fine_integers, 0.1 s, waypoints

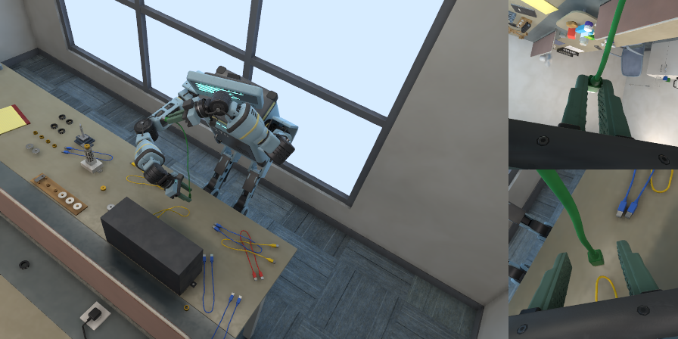R 490 51 171, -45 53 -72, 79 61 -5, 50. L 535 6 630, 43 -75 -50, 87 50 0, 13. Base. Camera 1346 789 1568, -62 -31 -72, -55 82 12
48966,5122,17139,-10754,-21491,-3793,4976,53526,555,63021,10813,18712,-6205,1276,0,0,0

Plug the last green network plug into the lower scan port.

48966,5122,17139,-10782,-21517,-3841,1275,53521,536,63027,10814,18715,-6205,0,-1,65,0
